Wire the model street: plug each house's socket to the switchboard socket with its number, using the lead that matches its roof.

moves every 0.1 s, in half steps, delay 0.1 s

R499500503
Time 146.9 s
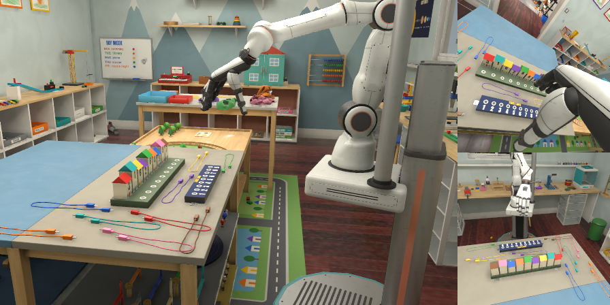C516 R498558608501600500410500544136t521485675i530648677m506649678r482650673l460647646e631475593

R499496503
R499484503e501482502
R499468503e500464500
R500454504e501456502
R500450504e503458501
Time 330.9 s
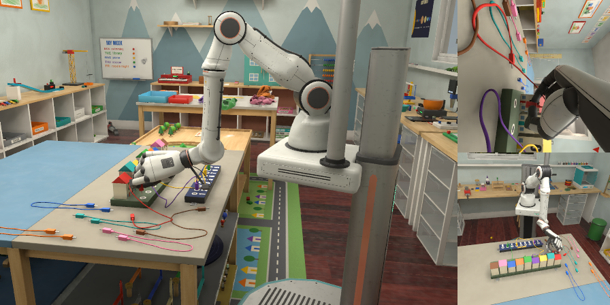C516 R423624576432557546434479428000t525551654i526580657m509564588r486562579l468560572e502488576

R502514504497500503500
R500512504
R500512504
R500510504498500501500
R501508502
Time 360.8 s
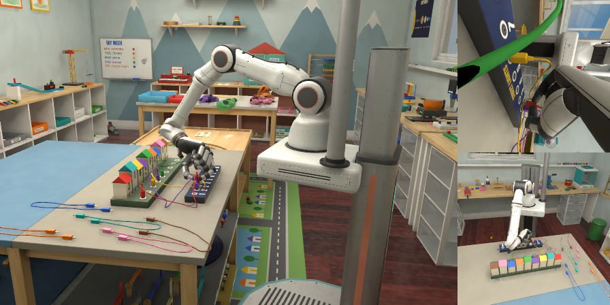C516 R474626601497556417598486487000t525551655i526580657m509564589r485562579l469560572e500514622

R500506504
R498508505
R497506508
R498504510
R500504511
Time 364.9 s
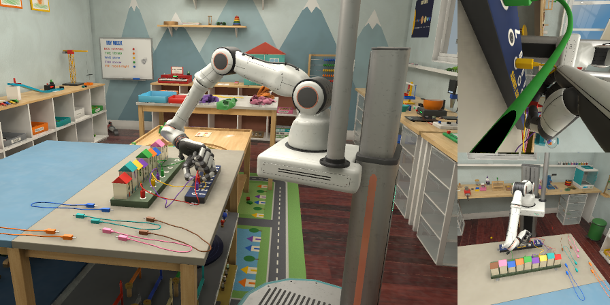C516 R474629603497557418598486487000t524552654i527580656m509564589r485562579l469560572e500516623

hold
hold
hold
R500508500t503519491i503482490m500500502r500499501l500499501
Rt504528484i505474483
R501506502499500503500t505529483i506472482m500500501
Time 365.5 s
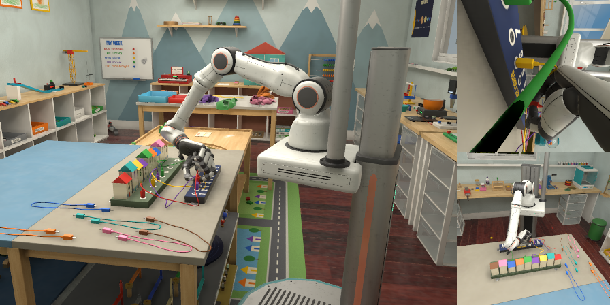C516 R474629603497557418598486487000t524552654i526580656m509564590r485560580l468559573e500516623

R503506501498500505500t505529483m500500499r500501499l501500500
R500510500l501501499
R500514500
R498516501
R498518501
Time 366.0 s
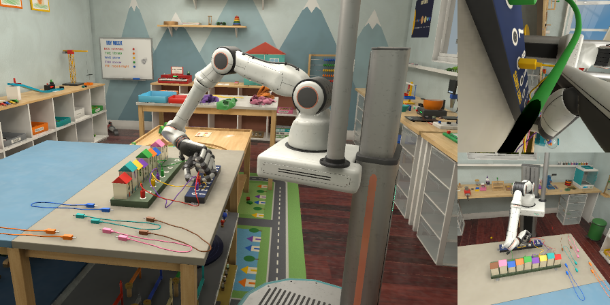C516 R474630603496557418598488487000t523552654i526580656m509564589r486561580l469560572e500516623

R498520501
R498522501
R498524501
R499520503
R499514503
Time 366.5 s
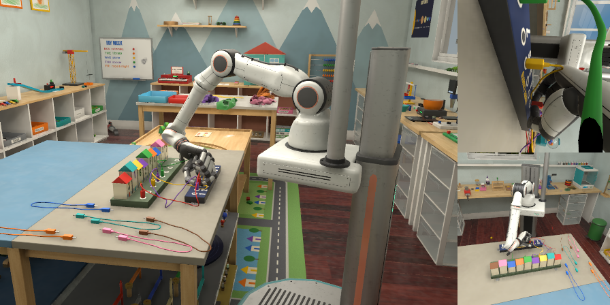C516 R474633603496557418598488487000t521553653i526580656m509564589r486561579l469560572e500519624

hold
R499510503
R499506503
hold
hold
hold
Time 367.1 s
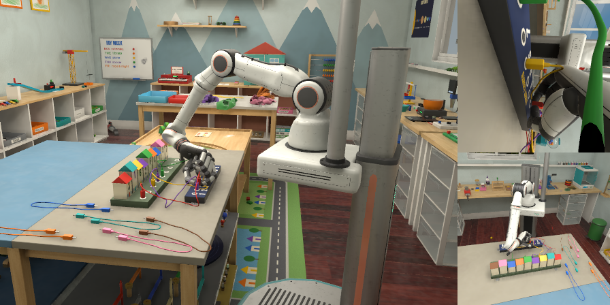C516 R475633603496557418598488487000t521553653i526580656m509564589r486561579l469560572e500518624

hold
hold
hold
hold
hold
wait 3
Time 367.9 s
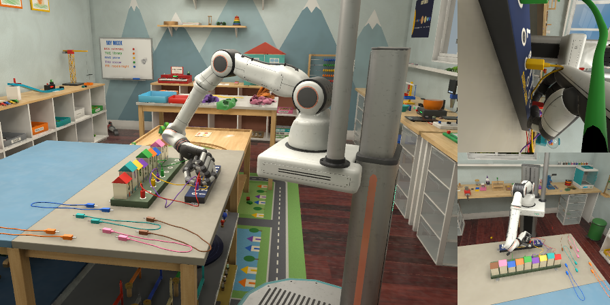C516 R475633603496557418598488487000t521553653i526580656m509564589r486561579l469560572e500518624

hold
hold
R499506503
R499504503
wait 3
R499502503500500500500
hold
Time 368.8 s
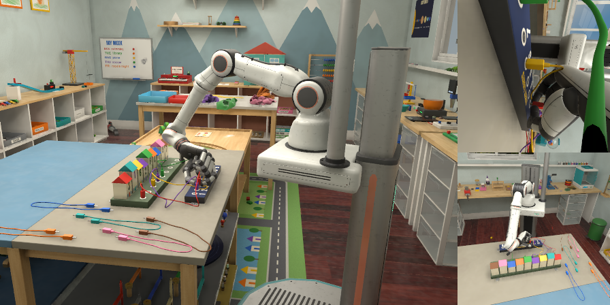C516 R475633603496557418598488487000t521553653i526580656m509564589r486561579l469560572e500518624

hold
hold
R499502503
hold
hold
hold
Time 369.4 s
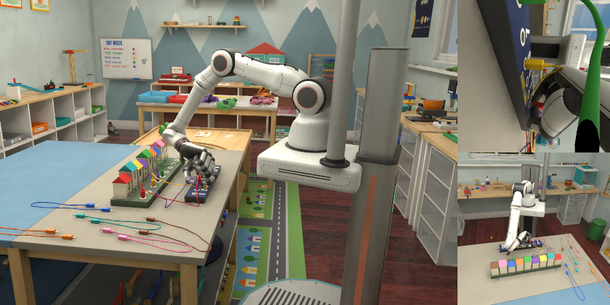C516 R475633603496557418598488487000t521553653i526579656m509564589r486561579l469560572e500518624

R497504503500498500500
R497506503498496501500t506522489i504479487m500499503r500499502l501499502
R498504501498498501500t504507496i501494495m500498510r500500505l502496504
R499502503500502500500t503495501i499506500m500499510r500498507l501497510
R499496503t503493501i499508500m500499507r500497511l501498506
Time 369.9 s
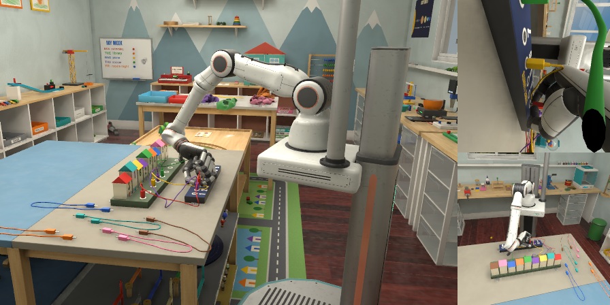C516 R475633603497556418599488488000t522552653i526580656m509562596r486561583l470557575e500518623

R500488504t502492502i498508501m500500503l500499504
R498482505m500500503r500498505l500500502
R498482505t500499500i500501500m500500503r500500503l500500502
R499490503i500499500m499500503l501500503
Rm499500503r500500501
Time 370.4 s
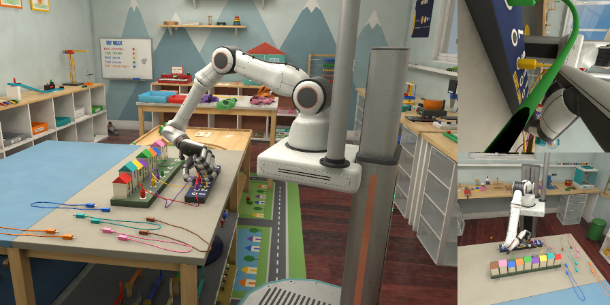C516 R474629603496557418598488487009t525545655i525589657m509562602r486557593l469556582e501515623

Rm500500503
R499502503l500500501
Rt500502501i501497500
R499502503500498500500t500504500i501495500
Rt500504500i501495500
Rt500504500i500495500
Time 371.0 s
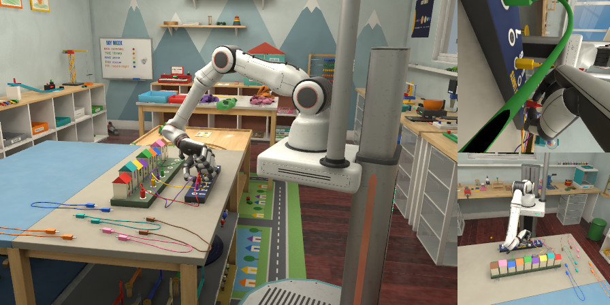C516 R475629603497557418599488488004t525548655i526585657m509561605r486557594l469555585e500515623

Ri500495500
Rt499503500i500495500
Rt500503498i501495497m500500499r500500499l501500499
Rt502516491i503483490m500500496r500500496l501501497
Rt504527484i506473482m500499495l501501496
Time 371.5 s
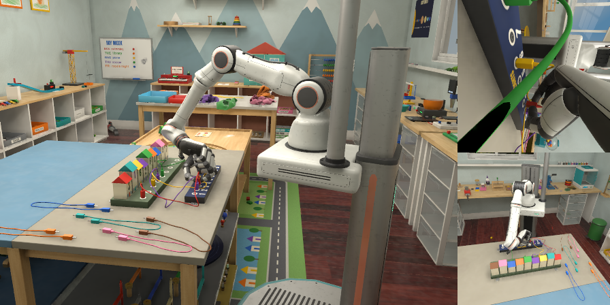C516 R475629603497557418599488488000t524551655i526581657m509561605r486557593l470555584e500515623

R499500503498502501500t504529483i506472481m500500495r500500496l501501496
Rm500500495r500500496l501501496
R500500504500500500500m500500495r500500496
Rm500500496r500501496l500501497
R497502503m500500496r500501496l500501497
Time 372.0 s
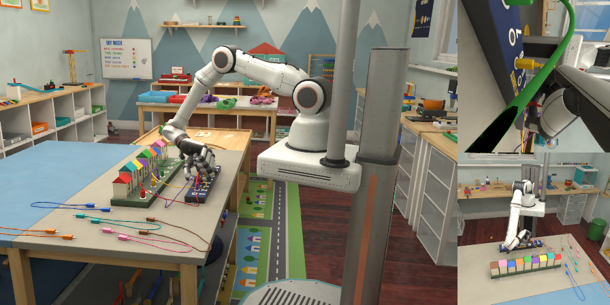C516 R475629603496556417599488487000t525552654i526580657m509561596r486557587l470557578e501515623

Rm500500496r500501496l500501497
R498500505497500499500m500500496r499501496l500501497
R498500505497500497500
R498504505497500497500m500502498r499501497l500501498
R497508503
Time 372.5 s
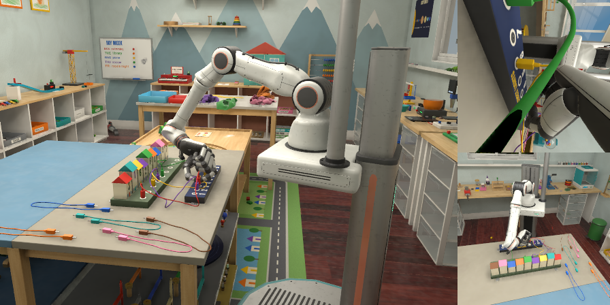C516 R474629603497555417598487488000t525552654i526580657m509561591r486558581l469559574e500517624

R500512504m500502498r500502498
R499514503
R499516503
R499518503
R499522503
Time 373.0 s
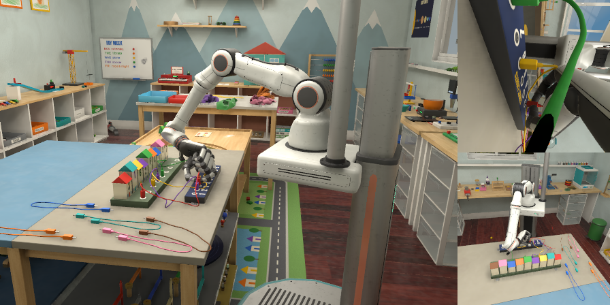C516 R474630603497555416598486487000t522553653i526580657m509564589r486560580l469559573e500518624

R499520503
R499520503
R499524503
hold
hold
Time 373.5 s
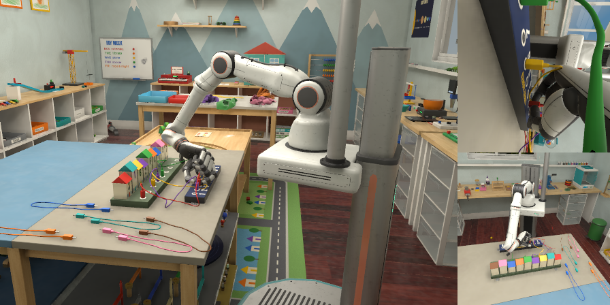C516 R474632603497555417598486487000t520554652i526581657m509564589r486560580l469559573e499520624

R500512504
R500510504
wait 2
R500502504
R500496504
R499496503
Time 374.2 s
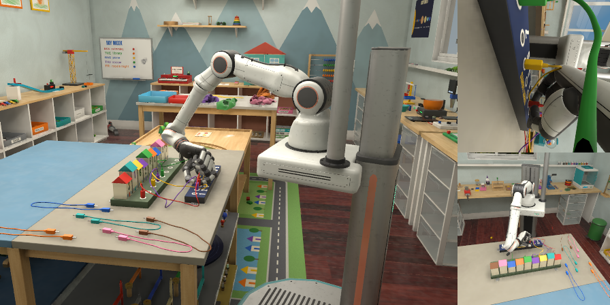C516 R474632603497555417598486487000t522553653i526580657m509564589r486560580l469559573e500519624

hold
hold
hold
R500496504
hold
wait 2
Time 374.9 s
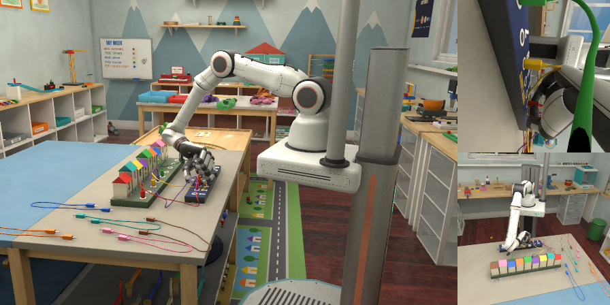C516 R475631603497555416598487488000t522553653i527580657m509564589r486560580l469559573e500519624

R498500505
R498504505
R500506504
R500508504
hold
R499508503
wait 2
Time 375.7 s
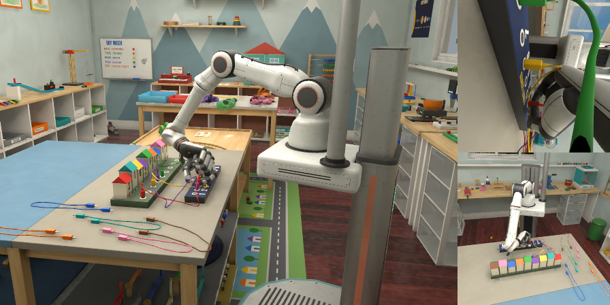C516 R475631603497555417598486487000t521553653i526580657m509564589r486560580l469559573e500519624

R499502503
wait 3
R499504503t507526486i506472482m500500501
R497506503500498500500t505515492i503483489m500499506r500500504l501498503
Rt504500499i500499497m499498512r500498506l501498505
R499506503500500500500t503492502i499508500m499498513r500497511l501498507
R500502504t503491503i499509500r500498506l500499505
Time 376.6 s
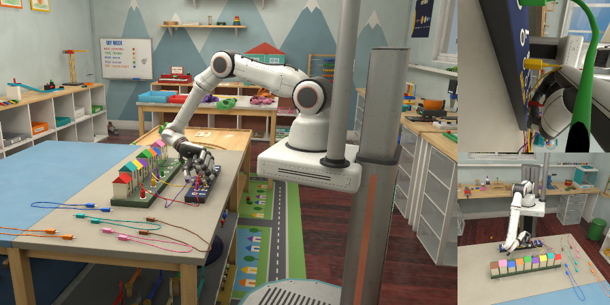C516 R474632603498555417598487488000t522552652i526582656m509562597r486559584l469557576e499519624

R501494506t502491502i499508500m500501506
R497472512507492506500t501497501i500503500r500500503l500500502
R493448518517482510500t500500499i500499500l500500502
R482422513525470513500t499502500r500500503l500500502
R471412498531462517500r500500502l501500502
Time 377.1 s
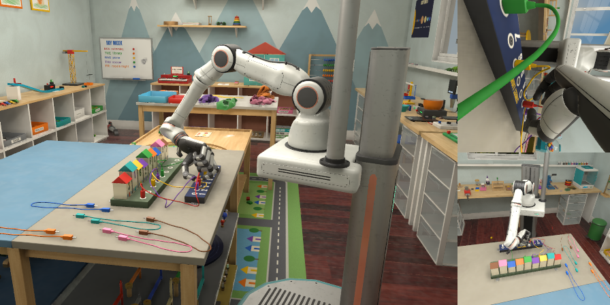C516 R474624606501562422600492495010t525544654i525589657m509562605r486557592l469557582e501506619

R457412482533458520500r500500502
R449420470531456521500l501499502
R441430461529456522500
R436440454527458521500
R430450446524458524500
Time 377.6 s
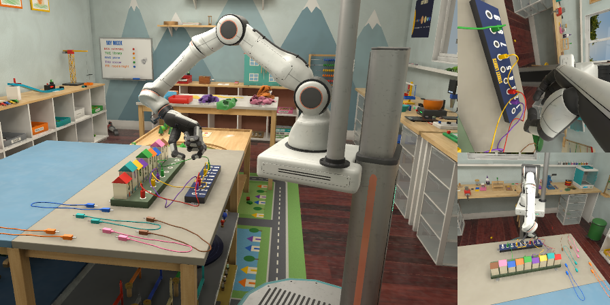C516 R462604600512583446594508534009t524545655i525589657m509562605r486557594l470556584e506485596

R422456438524456524500
R414464431523458527500
R409474429521460528500
R408484425518460527500
R408494427518464525500
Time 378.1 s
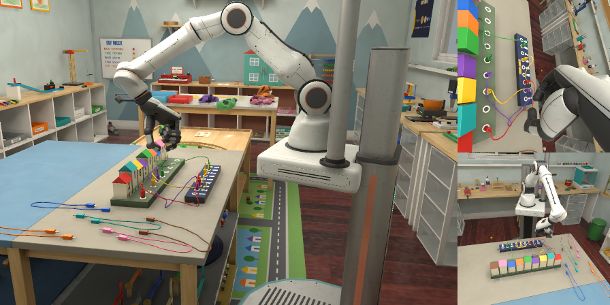C516 R439594583508595470569516570009t524545655i525589657m509562605r486557594l470556584e507481577

R408504427516468526500
R408514427516468526500
R409524429513470525500
R412532430513472525500
R414544431512474523500
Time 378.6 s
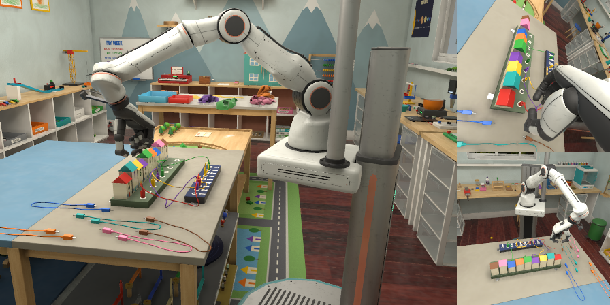C516 R412597562493599487538515591009t524545655i525589657m509562605r486557594l470556584e502491562

R417554432511474524500
R420566439510474522500
R428574447512476521500
R435588452511476519500
R445596459510476517500
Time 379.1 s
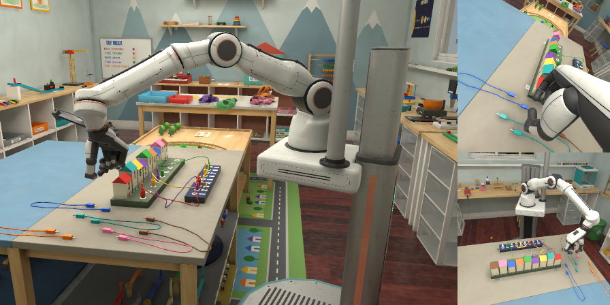C516 R391615545478597495513508599009t524545655i525589657m509562605r486557594l470556584e495511550

R462596473508478514500
R476588486509482511500
R488568497508486508500
R496548502504490505500
R501526506
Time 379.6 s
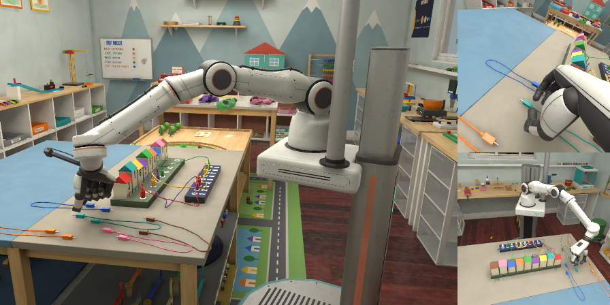C516 R384633540472596499498500600009t524545655i525589657m509562605r486557594l470556584e493526545

hold
hold
R500502504500500500500
R500502504
R500502509t500503499i500497499m500500499r500500499
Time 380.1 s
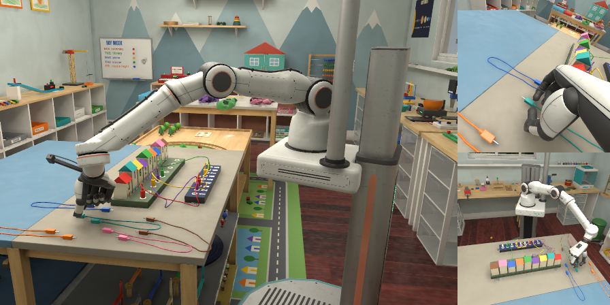C516 R384635541471596499496500600009t524545655i525589657m509562605r486557594l470556584e493526545

R497502512t500501500i500499500m500499500r499500500
R496502515t501503499i501496499m500500499r500500498l500500499
R498504514500502500500t500499500i500500501m500500501r499500500l500500501
R497504512r500500501
R497506512500502500500r500500501l501500501
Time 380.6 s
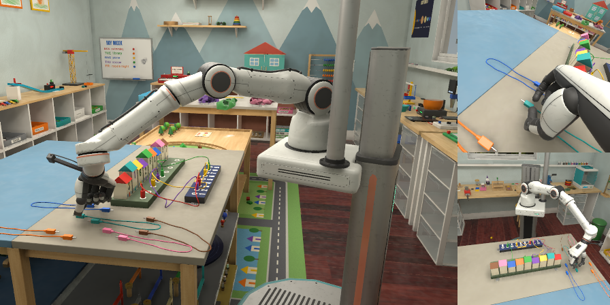C516 R383635543471596499497500600006t524547654i525587657m509562605r485557594l469556585e492526546

R497508512500502500500
R499508512500502500500i500500499
R498510510
R499510507
R500512504
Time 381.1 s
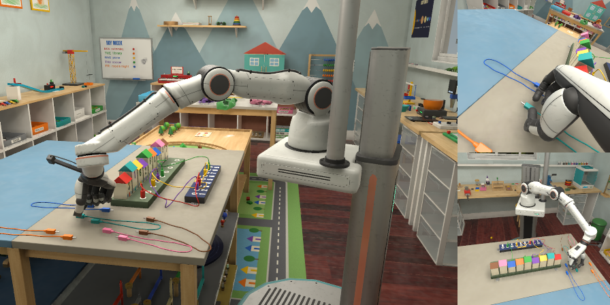C516 R382637546471596500498500600007t524546654i525587656m509562605r486557594l470556585e491528547

R498512505500502500500
R500514504
R502514504
R500510500
R500510500
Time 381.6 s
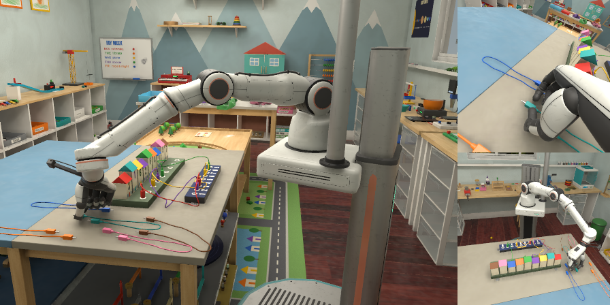C516 R382640546471596500499500600007t524546654i525587656m509562605r486557594l470556585e491532547

R501510502
R502510504
hold
R501506502
R501506502
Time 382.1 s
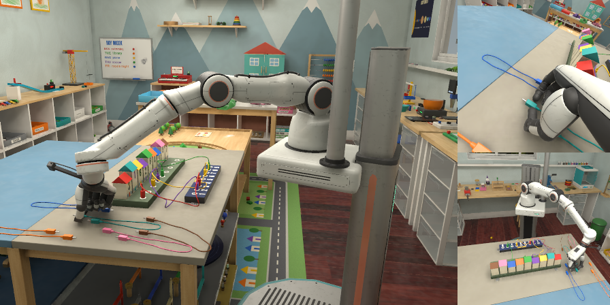C516 R382642546471596500499500600007t524546654i525587656m509562605r486557594l470556585e491533547

R501508502
R499508503
R501502502t500500501
hold
hold
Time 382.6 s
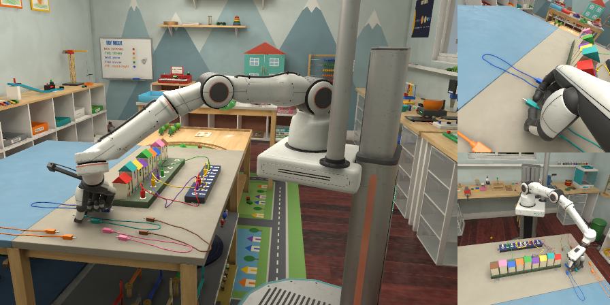C516 R382642545471596500499500600007t524547654i525587656m509562605r486557594l470556585e491533547

R500502504t500499501
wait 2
R501502502500498500500t500500501
Rt500504500i500496500
hold
Rt500504500i500496500
R500502504t500503500i501495500
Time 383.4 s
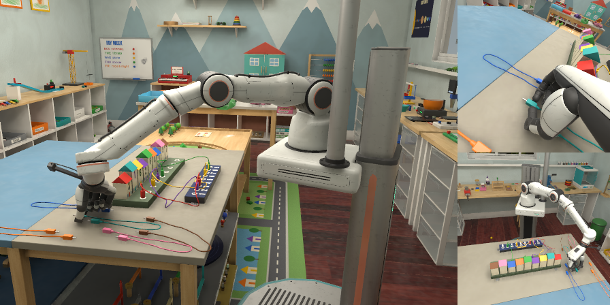C516 R382642545471596500498500600002t525550654i525584656m509562605r486557594l470556585e491533547

hold
Rt500499499i500499499
Rt500504497i500496497m500500497r500500497l500500497
Rt501508496i501492495m500499495r500500496
Rt501506497i501494497r500500496l501500496
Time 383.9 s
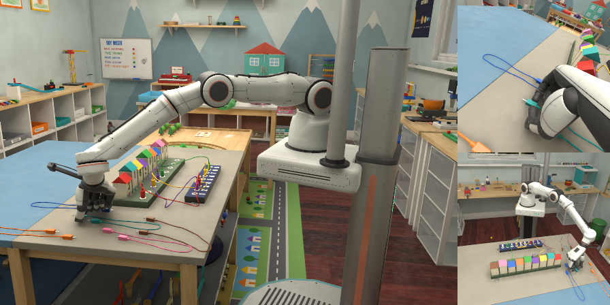C516 R382642546471596500498500600000t524551653i526582656m509562604r486557593l470556583e491533547

Rt501503499i501497499m500500495r500500496l501501496
Rm500500495r500500496
Rr500500496l501501497
R503500501t501504499i500496499m500500496r500501496l500501497
Rm500500496r500501496l500501497
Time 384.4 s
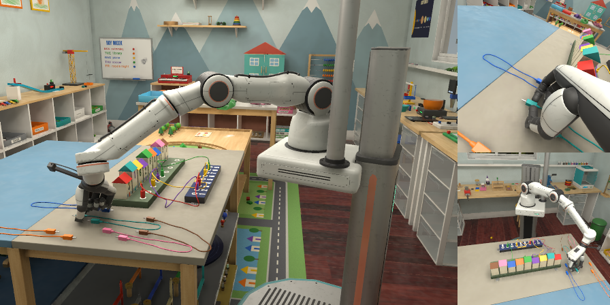C516 R382642546471596500499500600000t525551653i526581656m509561596r486557587l470557578e491533547

hold
R500502504m500501496r500501496l500501497
hold
R502486504500498500500
R503458503500494500500t501505499i501495498m500502498r499502498l500501498
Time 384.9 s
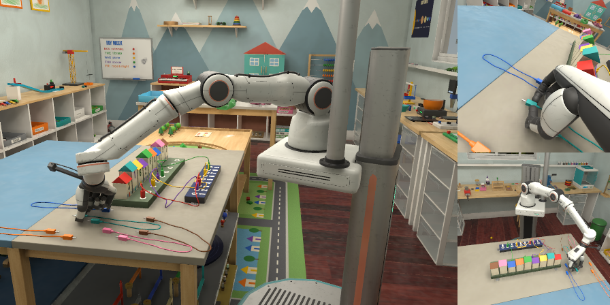C516 R383642546471596500498499600000t525551654i526581656m509562591r486558581l469559574e491531547

R512426501503490497500
R527402506508488492500t501506498i501494497r499502499
R544392506513484490500t501507497i501493496r500502499
R560396513514482487500t501508497i501492496
R574408518517480484500t501510496i502491495
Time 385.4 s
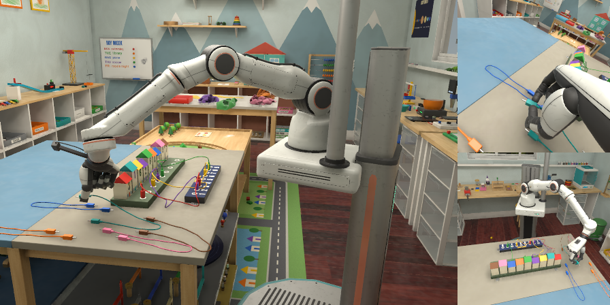C516 R390619546475597503486494599000t525552654i526581656m509564589r486561579l469560572e499503548

R584422526518480481500i502490495
R593436531519480478500
R598448538521478478500
R603460544522478475500
R605472550523478472500
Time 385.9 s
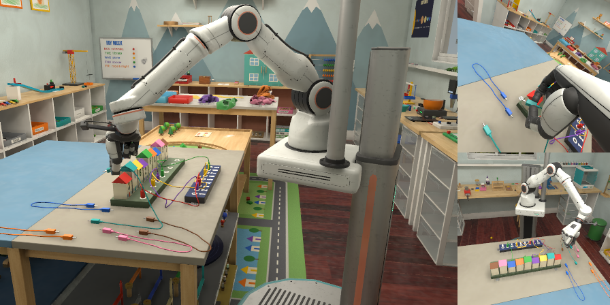C516 R415600554490598515464482592000t524552654i526581656m509564589r486561579l469560572e515479552

R604486552525480472500
R605498554524480470500
R602510557523480468500
R599520561525478467500
R597532562526480464500
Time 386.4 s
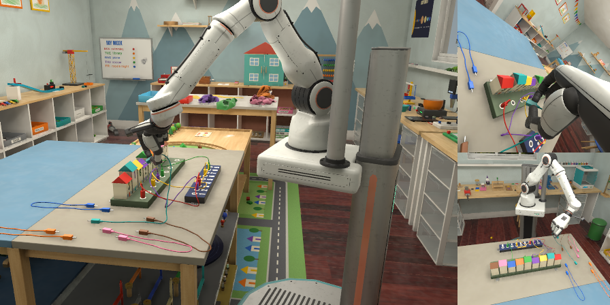C516 R444598569510593535441477578000t524552654i526581656m509564589r486561579l469560572e526469556

R593544562527480462500
R584560561525480458500
R579574559526480456500
R563580549525482458500t502509496i501491496
R545582537522482462500t502510496
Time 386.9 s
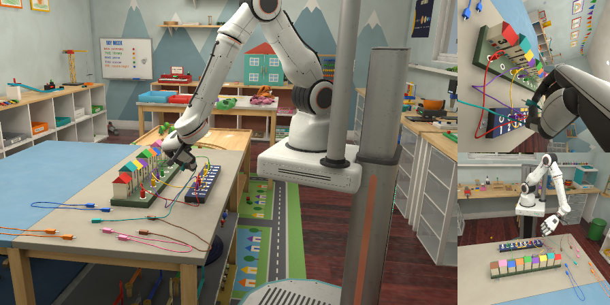C516 R469611586532574560421486559000t524552654i526581656m509564589r486561579l469560572e519475553

R527572525516486471500t501509496i502491496
R513556514509490481500t501510496i502490495
R505534506504494489500t501511495i502489494
hold
R499504503t502509496i502491496
